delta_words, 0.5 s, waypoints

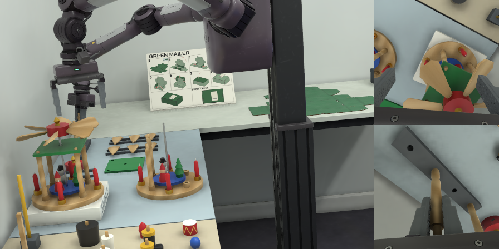R -474 544 2143, -15 97 -21, 81 0 -58, 14. L -317 328 1476, 0 100 0, -92 0 -39, 110. Base. Camera 649, -2 26 96, 100 9 0

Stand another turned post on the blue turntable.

R right 3 up 22 near 2 ccw 2 close 14 L right 0 tipaway 0 B500500500
